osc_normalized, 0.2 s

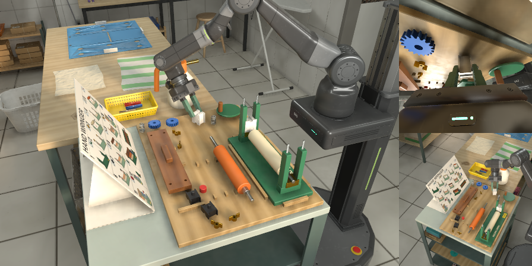R 561 -176 55, -29 51 -81, -87 -49 0, 31. Base. Camera 873 911 741, -24 -79 -57, -95 30 -2

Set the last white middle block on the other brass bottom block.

[-0.002, 0.004, 0.001, 0.000, 0.000, 0.000, 1.00, 0.000, 0.000, 0.000]
